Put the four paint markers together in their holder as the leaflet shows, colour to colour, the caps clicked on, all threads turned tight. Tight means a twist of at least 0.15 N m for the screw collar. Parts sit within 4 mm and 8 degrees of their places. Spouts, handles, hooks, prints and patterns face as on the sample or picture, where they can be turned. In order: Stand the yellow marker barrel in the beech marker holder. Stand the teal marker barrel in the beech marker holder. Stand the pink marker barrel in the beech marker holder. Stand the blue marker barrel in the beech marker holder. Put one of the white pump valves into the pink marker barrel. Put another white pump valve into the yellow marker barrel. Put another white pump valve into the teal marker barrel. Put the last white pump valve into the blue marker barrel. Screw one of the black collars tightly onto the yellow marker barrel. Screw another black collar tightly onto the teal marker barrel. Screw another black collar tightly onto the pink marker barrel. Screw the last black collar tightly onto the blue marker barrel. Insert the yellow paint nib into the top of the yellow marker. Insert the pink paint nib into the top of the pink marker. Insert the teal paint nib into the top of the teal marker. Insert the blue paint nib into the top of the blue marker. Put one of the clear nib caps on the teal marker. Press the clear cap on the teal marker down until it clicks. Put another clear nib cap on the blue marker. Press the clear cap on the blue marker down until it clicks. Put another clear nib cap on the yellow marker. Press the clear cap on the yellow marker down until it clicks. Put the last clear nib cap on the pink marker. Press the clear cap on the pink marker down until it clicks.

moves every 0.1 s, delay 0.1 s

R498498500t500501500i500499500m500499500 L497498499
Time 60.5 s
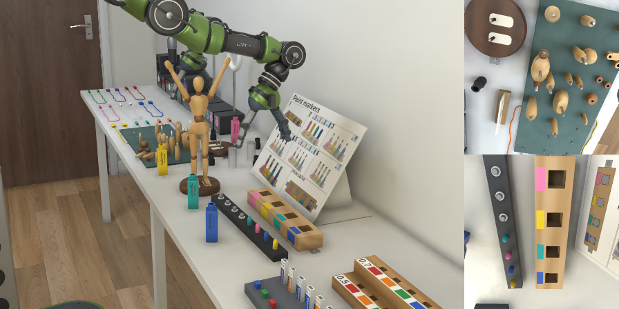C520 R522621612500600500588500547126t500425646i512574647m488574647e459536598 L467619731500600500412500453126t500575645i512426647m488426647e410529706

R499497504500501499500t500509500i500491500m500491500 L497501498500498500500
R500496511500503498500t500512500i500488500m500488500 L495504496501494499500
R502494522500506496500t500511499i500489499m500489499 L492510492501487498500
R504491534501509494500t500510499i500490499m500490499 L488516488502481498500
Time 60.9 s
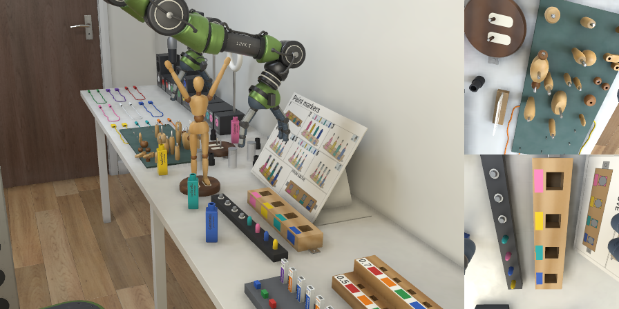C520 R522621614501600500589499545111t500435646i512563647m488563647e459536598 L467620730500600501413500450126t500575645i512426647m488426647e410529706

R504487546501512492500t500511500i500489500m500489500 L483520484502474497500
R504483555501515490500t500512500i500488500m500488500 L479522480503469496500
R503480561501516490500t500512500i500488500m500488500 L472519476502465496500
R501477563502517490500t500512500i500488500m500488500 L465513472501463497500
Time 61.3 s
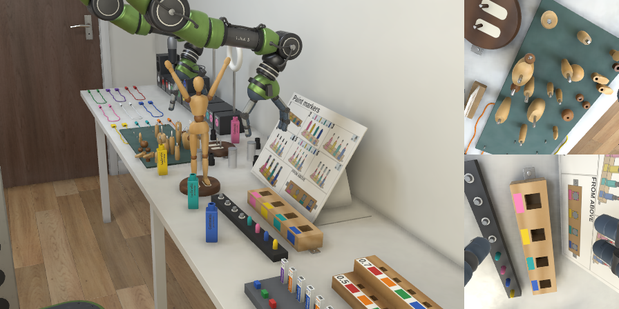C520 R525617629510600500594491533084t500449645i512550647m488550647e458535603 L463626726503600504431505428126t500575645i512426647m488426647e400540703

R499474563502518491500t500512500i500488500m500488500 L457505469500462498500
R496473563501518491500t500512500i500488500m500488500 L450497466500461499500
R491472562500518493500t500503500i500497500m500497500 L444491465499460499500
R485472562499517494500t500513498i500490499m500490499 L440486464499460499500
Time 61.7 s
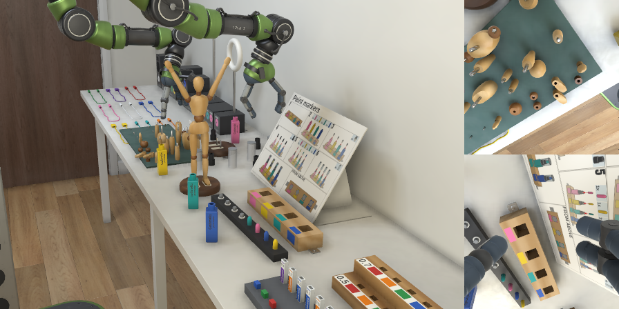C520 R525608652521598497597480511055t500463646i512535647m488535647e456532614 L447628714503600506473507404126t500575645i512426647m488426647e373557691

R478472559497516496500t500502500i500498500m500498500 L438484463498460499500
R471472557496515497500t500513497i500490498m500490498 L438483463499461500500
R466473554495514499500t500501500i500499500m500499500 L439482463499461500500
R462474551494514499500t500498501 L439482463499461500500
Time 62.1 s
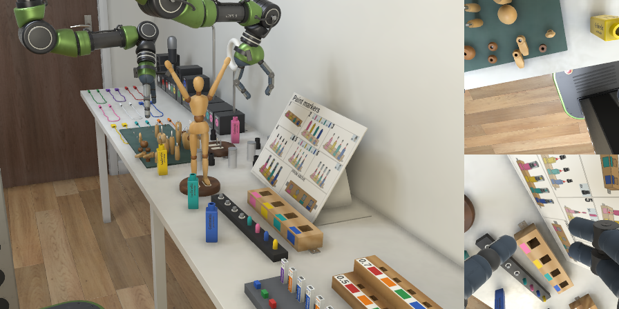C520 R519601669523597490597476497039t500473644i512529646m488529646e454529621 L430623704501600506511506401126t500575645i512426647m488426647e353562681

R463477546492512500500i500503501m500503501 L439482464499460499500
R465480540492510501500 L439483465499460499500
R472483531493508501500 L439483466499460499500
R478487522495506501500 L439483468498461499500
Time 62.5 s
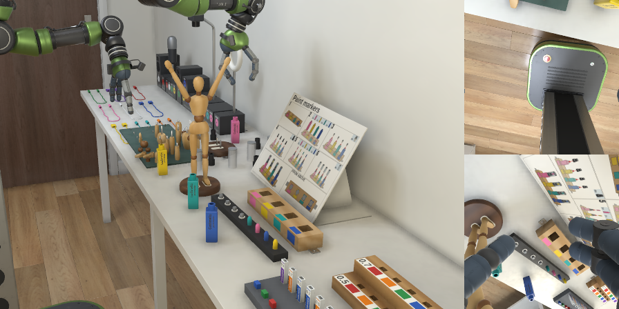C520 R508593684521595479596475486045t500468645i512531646m488531646e451523632 L410618693499600505553505415126t500575645i512426647m488426647e327561668

R486491513497504501500 L442483471498464499500
R492495506 L448485476497468499500
L459487481497475499500
L470491487498481499500
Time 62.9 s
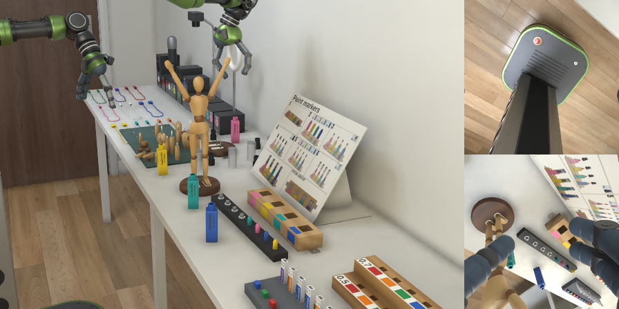C520 R503591688519595474595476483046t500468646i512531646m488531646e451518638 L392613685499600502582502443126t500575645i512426647m488426647e302551657

R500499499500500500500 L481494491499488499500
hold
hold
hold
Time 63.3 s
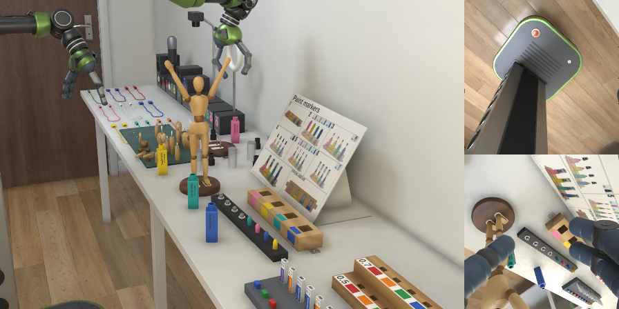C520 R503591688519595474596476483046t500468646i512531646m488531646e451517638 L386611682500600500589500454126t500575645i512426647m488426647e293544652

hold
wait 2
R499498497 L498500498
R498498497
hold
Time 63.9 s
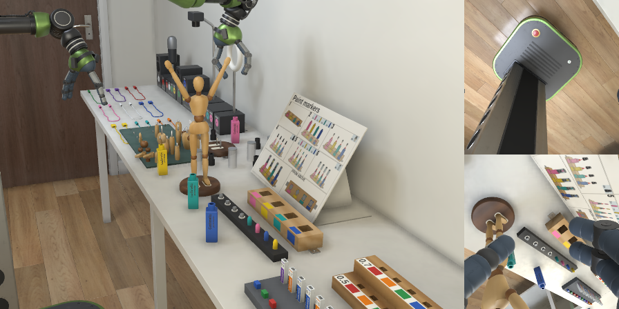C520 R503591688519595474596476483046t500468646i512531646m488531646e451517638 L385611682500600500589500454126t500575645i512426647m488426647e293544652

hold
hold
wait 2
R499504498e501502501 L499504499e501505500
R499511498e501510501 L499511499e501513500
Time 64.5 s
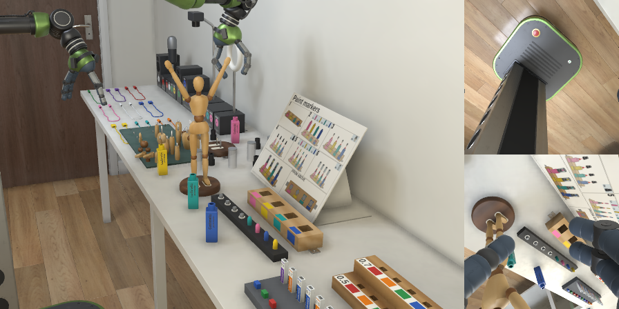C520 R503590688519595474596476483046t500468646i512531646m488531646e450518638 L385611682500600500589500454126t500575645i512426647m488426647e293544652

R499521498e501518501 L499521499e502521500
R500529499e502521502 L500529499e502527501
R500532499e502523502 L500532499e502529501
R500531499e502524502 L500531499e502529501
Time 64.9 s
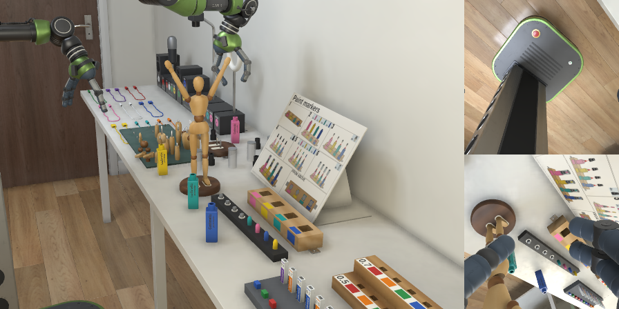C520 R503599688519595474596476483046t500468646i512531646m488531646e451525638 L385619682500600500589500454126t500575645i512426647m488426647e293551652

R499528499e501525501 L499529499e501529500
R499526499e501526501 L499527498e501528500
R499525499e500527500 L499526498e501528500
R499523499e500528500 L499524498e501528500
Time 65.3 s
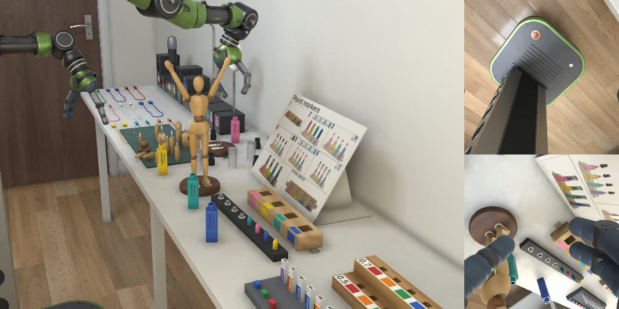C520 R503607688519595474596476483046t500468646i512531646m488531646e451531638 L385628682500600500589500454126t500575645i512426647m488426647e293558652

R499518499e499528499 L499519499e501526500
hold
hold
R499500498 L500500499500500500500
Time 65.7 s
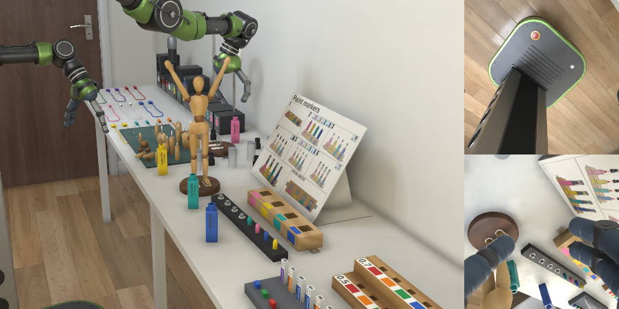C520 R503613688519595474595476483046t500468646i512531646m488531646e451540638 L385633682500600500589500454126t500575645i512426647m488426647e293566652

hold
hold
hold
R493501503499503500500
R485503508498505499500
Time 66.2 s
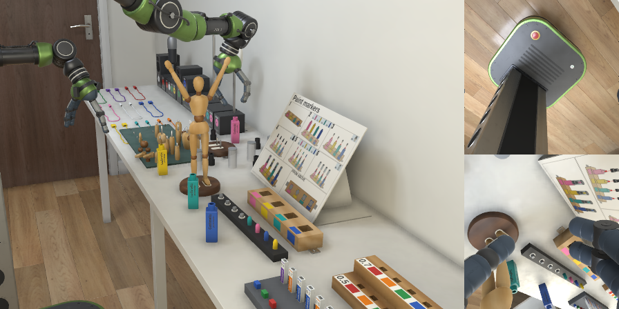C520 R503613688519595474596476483046t500468646i512531646m488531646e450541638 L385633682500600500589500454126t500575645i512426647m488426647e293567652

R473505514497509498500
R463507519497513497500
R451509523496517496500
R443511524496520494500
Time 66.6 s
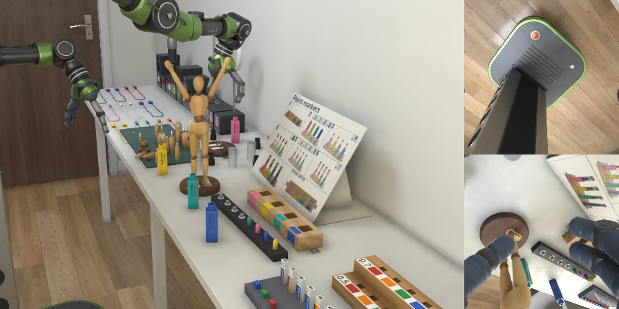C520 R496615692518593470593474476046t500468646i512531646m488531646e447542640 L385633682500600500589500454126t500575645i512426647m488426647e293567652

R437513521498522492500
R434515515500524491500
R433516504506527491500
R434517493511529493500
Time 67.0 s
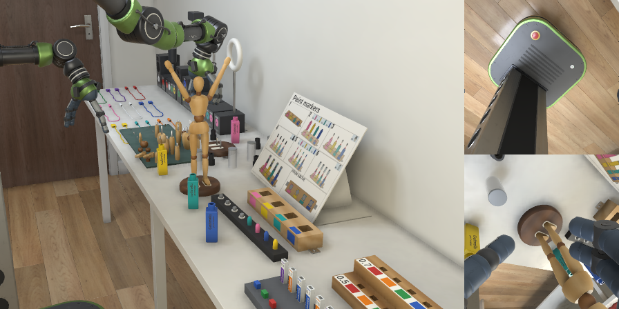C520 R478619699518591462583466456046t500468646i512531646m488531646e435551640 L385633682500600500589500454126t500575645i512426647m488426647e293567652

R440519481517531497500
R446520472520531500500
R453522467521531502500
R458525466521531502500
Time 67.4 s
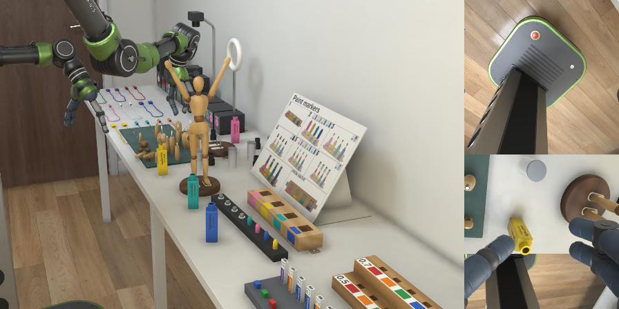C520 R457625696512595471561470427046t500468646i512531646m488531646e420571624 L385633682500600500589500454126t500575645i512426647m488426647e293567652

R466528471519528503500
R474530476516524503500
R485528485511516502500
R493524492
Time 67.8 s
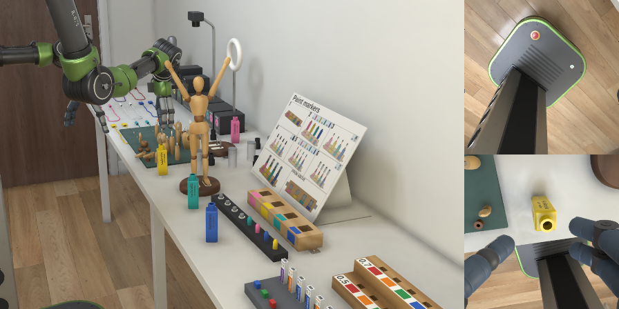C520 R445634687503599490534490407046t500468646i512531646m488531646e408582601 L385633681500600500589500454126t500575645i512426647m488426647e293567652

R498516497
hold
hold
hold
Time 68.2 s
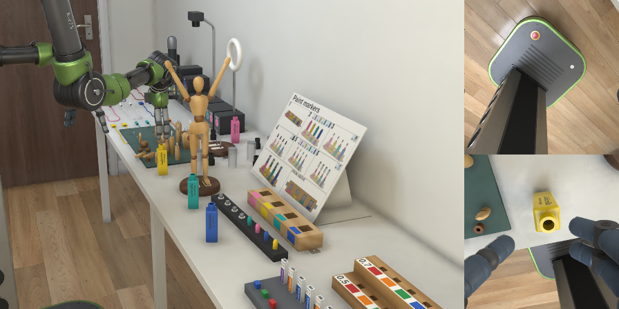C520 R443640685501600495527495404046t500468646i512531646m488531646e405584596 L385633682500600500589500454126t500575645i512426647m488426647e293567652

hold
hold
hold
R500500501
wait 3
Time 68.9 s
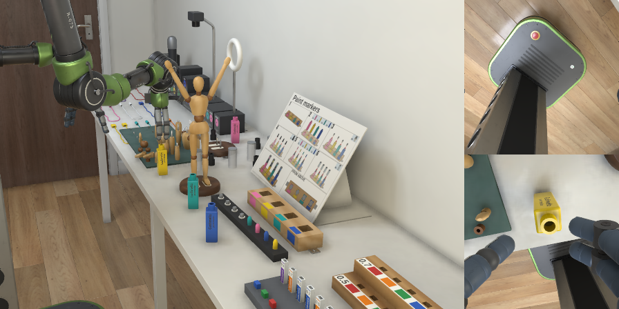C520 R444640686501600495528495404046t500468646i512531646m488531646e405584596 L385633682500600500589500454126t500575645i512426647m488426647e293567652

hold
R500501498
R500502497
R500505495
R500506494
R501508493500499500500
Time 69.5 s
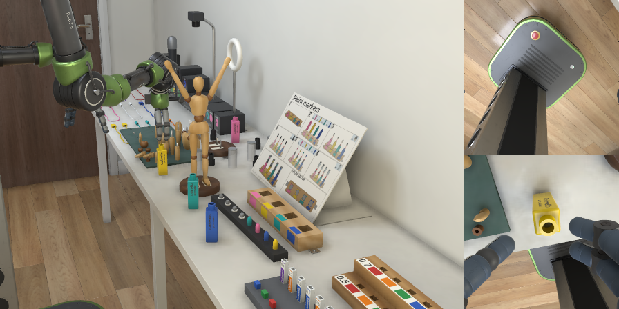C520 R444641685501600495528495404046t500468646i512531646m488531646e405584596 L385633682500600500589500454126t500575645i512426647m488426647e293567652

R501509494
R500509496
R500509497
R499509499
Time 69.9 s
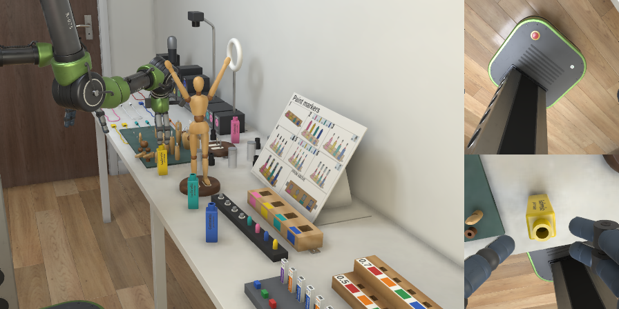C520 R444645683501600495528495404046t500468646i512531646m488531646e405584595 L385633682500600500589500454126t500575645i512426647m488426647e293567652

R500510499
R499513499
R500515499
R500517499
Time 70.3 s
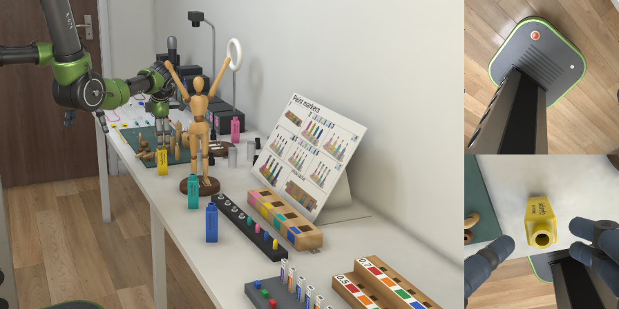C520 R444649683501600495528495404046t500468646i512531646m488531646e405584595 L385633682500600500589500454126t500575645i512426647m488426647e293567652

R500517499
R499516499
R499514500
R499511500
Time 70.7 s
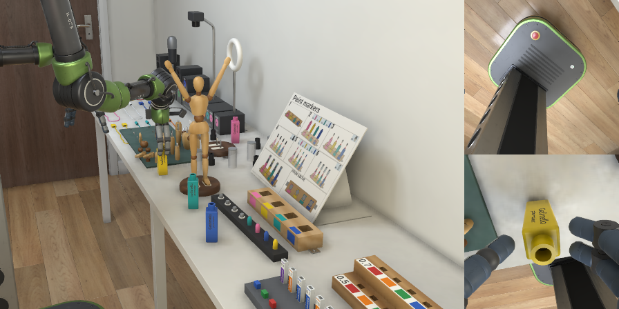C520 R444654683501600495528495404046t500468646i512531646m488531646e405584596 L385633682500600500589500454126t500575645i512426647m488426647e293567652

R500508500
hold
R500502499
hold
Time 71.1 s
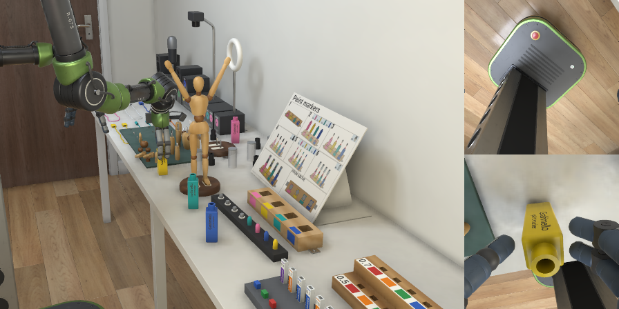C520 R444656683501600495528495404046t500468646i512531646m488531646e405584596 L385633682500600500589500454126t500575645i512426647m488426647e293567652

hold
Rt500508500i500492500m500492500
Rt500512500i500488500m500488500
Rt500512500i500488500m500488500
Rt500503499i500498499m500498499
Rt500506498i500496499m500496499
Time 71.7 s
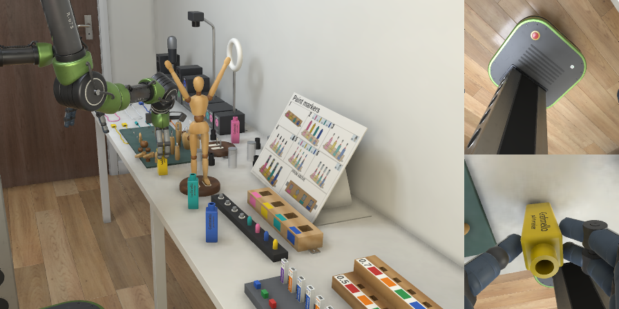C520 R444656683501600495528495404027t500478646i512522647m488522647e405584596 L385633682500600500589500454126t500575645i512426647m488426647e293567652

Rt500511495i500493497m500493497
Rt500512495i500491497m500491497
Rt500512496i500490497m500490497
Rt500511497
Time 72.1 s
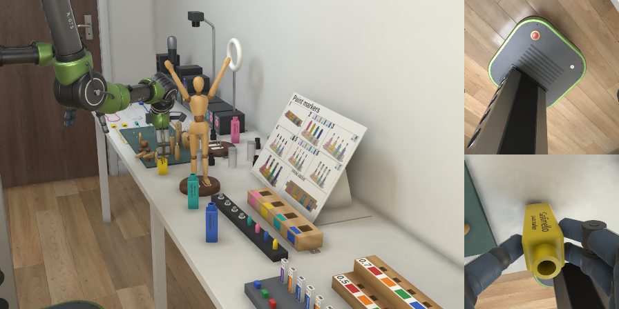C520 R444656683501600495528495404025t500480644i512522646m488522646e405584596 L385633682500600500589500454126t500575645i512426647m488426647e293567652

hold
hold
R499492497500502499500
R497485492500504498500
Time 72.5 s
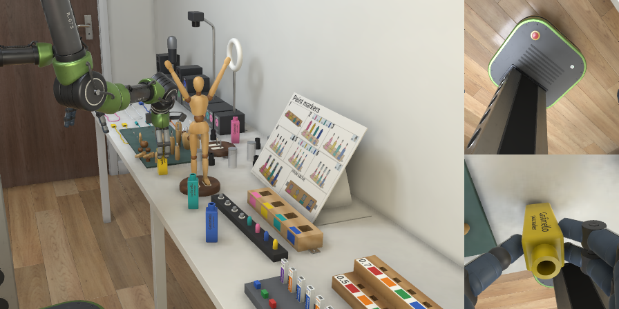C520 R444656683501600495528495404025t500479645i512522646m488522646e405584596 L385633682500600500589500454126t500575645i512426647m488426647e293567652

R494478479502510496500
R490476464503516495500
R489477447505522494500
R490479436507525494500
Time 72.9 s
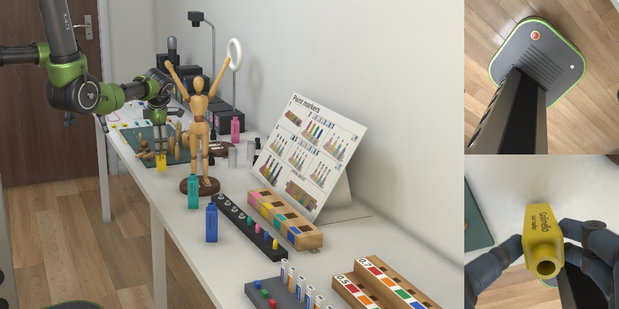C520 R443651678504600496520495402025t500479645i512522646m488522646e401585589 L385633682500600500589500454126t500575645i512426647m488426647e293567652

R495481429508525495500
R501481428508524496500
R510479430506523498500
R518476434505523500500
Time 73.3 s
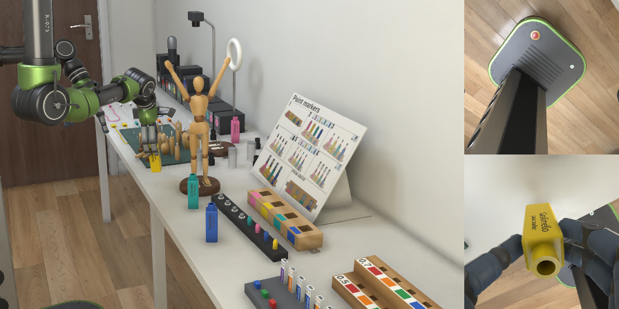C520 R441644657510599503492503400025t500479645i512522646m488522646e387584566 L385633681500600500589500454126t500575645i512426647m488426647e293567652

R527473439503522502500
R534470444502521503500
R542468449501520503500
R548468454501520503500
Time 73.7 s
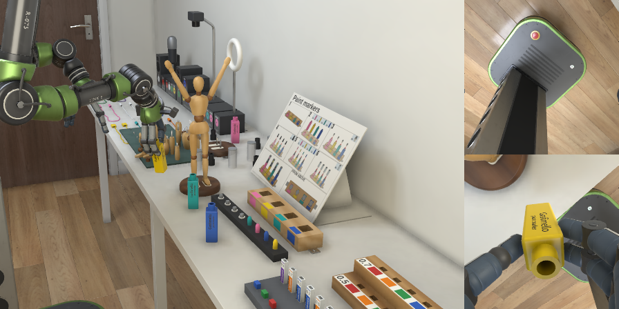C520 R449635635509599505465508407025t500479645i512522646m488522646e371581561 L385633681500600500589500454126t500575645i512426647m488426647e293567652

R555470460500519504500
R561475465498519504500
R566482470497518504500
R570490473497518504500
